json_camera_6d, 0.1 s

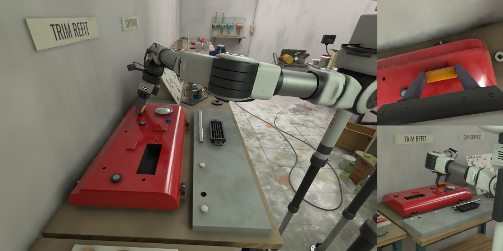R -198 -77 770, -42 78 47, 3 -50 86, 70. Base. Camera 1275, 3 -86 -51
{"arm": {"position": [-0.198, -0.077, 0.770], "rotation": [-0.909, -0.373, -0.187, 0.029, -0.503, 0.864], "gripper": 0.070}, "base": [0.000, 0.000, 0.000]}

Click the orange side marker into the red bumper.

{"arm": {"position": [-0.198, -0.075, 0.771], "rotation": [-0.909, -0.373, -0.187, 0.029, -0.503, 0.864], "gripper": 0.060}, "base": [0.000, 0.000, 0.000]}
